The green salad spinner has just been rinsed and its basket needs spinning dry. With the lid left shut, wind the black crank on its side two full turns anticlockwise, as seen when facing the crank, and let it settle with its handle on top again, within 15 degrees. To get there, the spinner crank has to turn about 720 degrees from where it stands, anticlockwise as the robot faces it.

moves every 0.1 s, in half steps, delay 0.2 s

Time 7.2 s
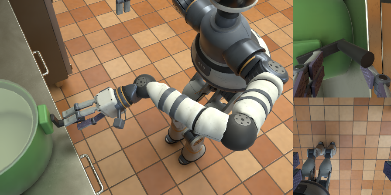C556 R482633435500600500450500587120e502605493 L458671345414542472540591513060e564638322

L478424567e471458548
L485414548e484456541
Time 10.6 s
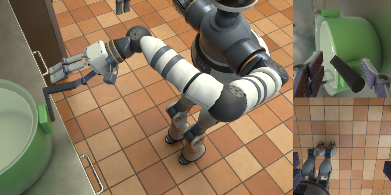C556 R482633435500600500450500587120e502605493 L454641359414542472540591514060e556627334

L509462465
L510476469
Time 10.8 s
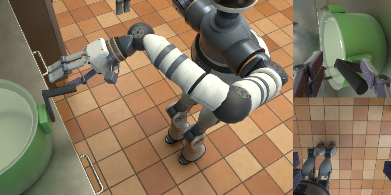C556 R482633435500600500450500587120e502606493 L455635355414542472540591513060e558626333

L508482477
L506486481
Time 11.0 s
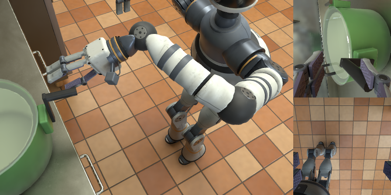C556 R482633435500600500450500587120e502605493 L457632351414542472540591514060e561624331

L505490485
L502494490
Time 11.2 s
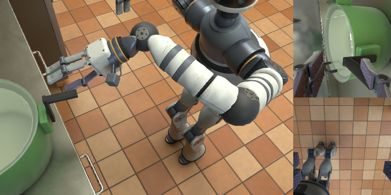C556 R482633435500600500450500587120e502605493 L457630349414542472540591514060e562624330

hold
L501498498
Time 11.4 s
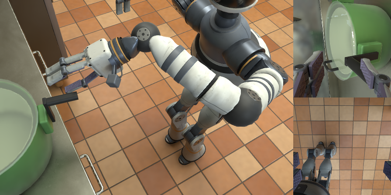C556 R482633435500600500450500587120e502605493 L457629348414542472540591514060e562624330

hold
hold
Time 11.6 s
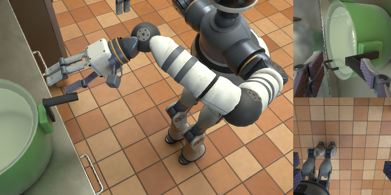C556 R482633435500600500450500587120e502605493 L457629348414542472540591514060e563623330

L520500509498498499515
L541500521498498499540
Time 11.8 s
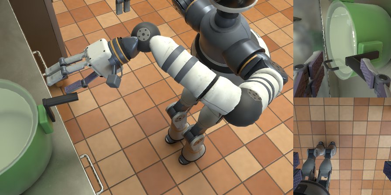C556 R482633435500600500450500587120e502605493 L458629348414542472540591514060e563623330

L568500533e532488484
L586502539501500498540e540488479
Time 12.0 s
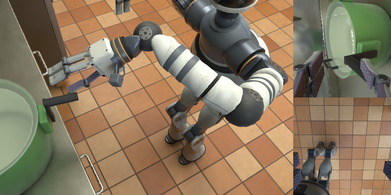C556 R482633435500600500450500587120e502605493 L460629349414542471540591513060e563623329

L594500539501500498540e542488480
L593502536501500498540e541488483
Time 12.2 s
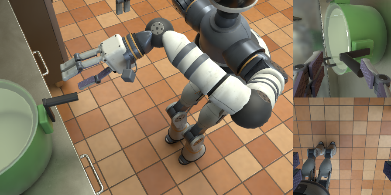C556 R482633435500600500450500587120e502605493 L468629353414541471539591513060e567622328

L577502529501500498540
L554502520500500496540
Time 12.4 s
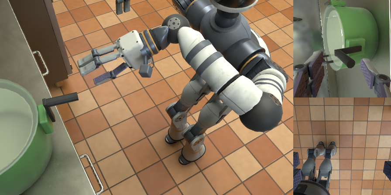C556 R482633435500600500450500587120e502605493 L480629357413541471539591513067e574620324

L530502511500500496532
hold
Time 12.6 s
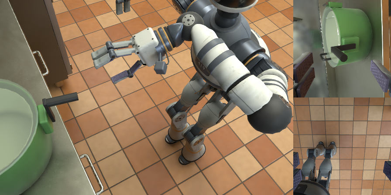C556 R482633435500600500450500587120e502605493 L486629359414541471539591513100e577619324

hold
L500500500
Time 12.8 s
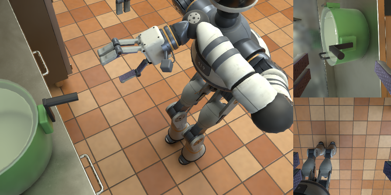C556 R482633435500600500450500587120e502605493 L488629360414542471540591513106e577618324

hold
hold
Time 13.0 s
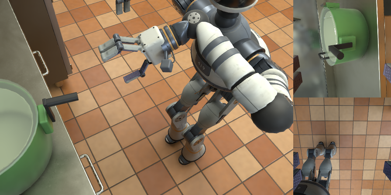C556 R482633435500600500450500587120e502605493 L488629360414542471540591513120e577618324

hold
hold
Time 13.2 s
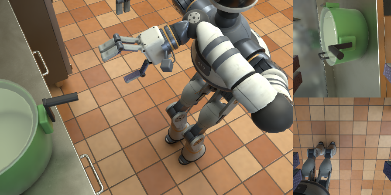C556 R482633435500600500450500587120e502605493 L488629360414542471540591513120e577618324

hold
hold
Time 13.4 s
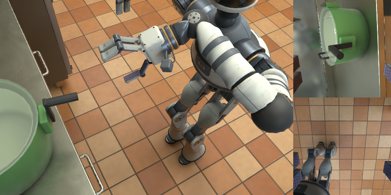C556 R482633435500600500450500587120e502605493 L488629360414542471540591513120e577618324

hold
hold
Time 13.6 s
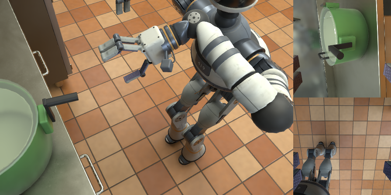C556 R482633435500600500450500587120e502605493 L488629360414542471540591513120e577618324

hold
hold
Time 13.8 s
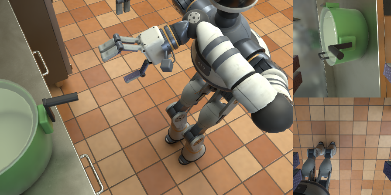C556 R482633435500600500450500587120e502605493 L488629360414542471540591513120e577618324

hold
hold
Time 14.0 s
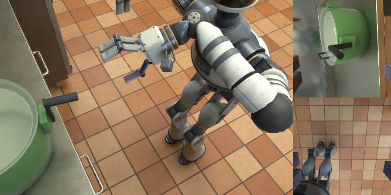C556 R482633435500600500450500587120e502605493 L488629360414542471540591513120e577618324

hold
hold
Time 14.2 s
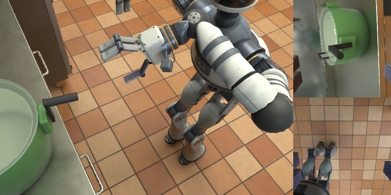C556 R482633435500600500450500587120e502605493 L488629360414543471540591513120e577618324

hold
hold
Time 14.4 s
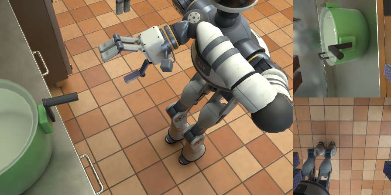C556 R482633435500600500450500587120e502605493 L488629360414543471540591513120e577618324

done
